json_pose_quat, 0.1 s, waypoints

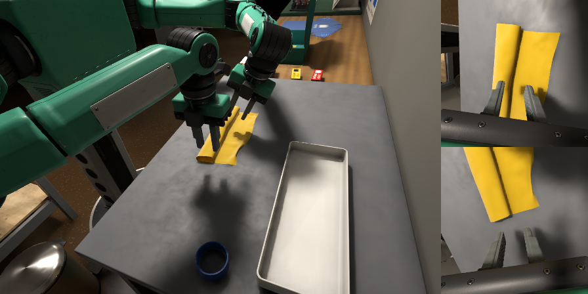R 547 -139 78, 0 0 -100, 100 0 0, 30. L 558 33 61, -41 0 -91, 91 0 -41, 32. Camera 767 -495 417, -36 67 -65, 92 39 -10
{"right": {"position": [0.547, -0.139, 0.078], "rotation": [0.001, -0.706, -0.708, 0.001], "gripper": 0.030}, "left": {"position": [0.558, 0.033, 0.061], "rotation": [0.149, -0.690, -0.692, 0.150], "gripper": 0.032}}

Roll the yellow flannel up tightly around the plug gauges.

{"right": {"position": [0.590, -0.083, 0.063], "rotation": [0.004, -0.706, -0.708, 0.002]}, "left": {"position": [0.593, 0.081, 0.059], "rotation": [0.031, -0.703, -0.710, 0.034], "gripper": 0.029}}
